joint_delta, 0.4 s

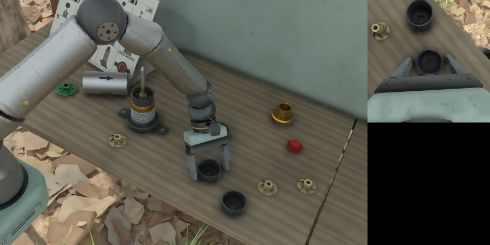R joints 34 47 -2 97 -42 46 -56, 417 -409 22, -30 -40 -87, -80 60 0, 88. Torso joints 539. Base. Camera -306 -671 967, 63 31 -71, 50 -87 6

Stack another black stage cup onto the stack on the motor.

R500500500500500500500463
